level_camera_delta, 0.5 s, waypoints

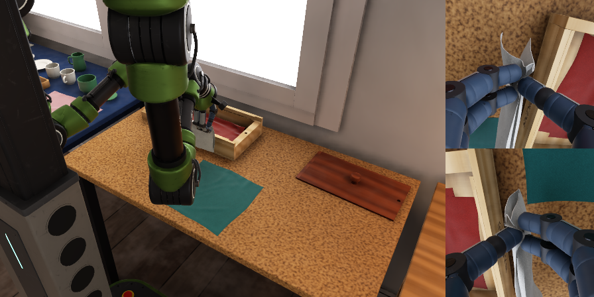R -49 712 1072, 5 100 8, -54 9 -83, 0, tips 0 -6 143, 12 7 145, -12 7 146. L -220 713 1183, 5 100 7, 46 -9 89, 0, tips 0 7 143, 12 -7 145, -12 -9 146. Base. Camera 863, 0 60 80, 100 0 0

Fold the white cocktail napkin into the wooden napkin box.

R551531580519501487500t500504498i500497499m500495498 L551531581519501487501t500496498i500503499m500506498 B500500500
